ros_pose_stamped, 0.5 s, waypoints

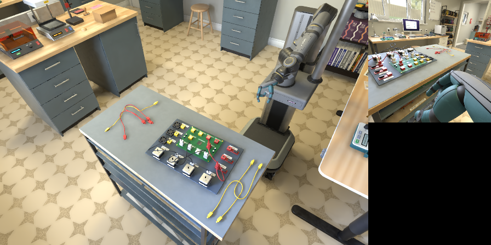R 438 21 986, 58 28 -77, 44 -90 0, 20, tips 12 17 105, 13 62 105, 5 36 62. Base. Camera 1334 258 1758, -51 -45 -73, -62 79 -5
pose: {position: {x: 0.4381, y: 0.0207, z: 0.9860}, orientation: {x: -0.916, y: -0.211, z: -0.333, w: 0.076}}
gripper: {position: 0.0196}
thumb: {thumb_x: 0.0124, thumb_y: 0.0170, thumb_z: 0.1048}
index: {index_x: 0.0127, index_y: 0.0622, index_z: 0.1054}
middle: {middle_x: 0.0050, middle_y: 0.0361, middle_z: 0.0623}
base: {forward: 0.0000, left: 0.0000, turn_left: 0.000}

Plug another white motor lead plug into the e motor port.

pose: {position: {x: 0.4381, y: 0.0201, z: 0.9860}, orientation: {x: -0.916, y: -0.211, z: -0.333, w: 0.077}}
gripper: {position: 0.0194}
thumb: {thumb_x: 0.0125, thumb_y: 0.0170, thumb_z: 0.1048}
index: {index_x: 0.0126, index_y: 0.0619, index_z: 0.1054}
middle: {middle_x: 0.0050, middle_y: 0.0362, middle_z: 0.0626}
base: {forward: 0.0000, left: 0.0270, turn_left: 0.000}
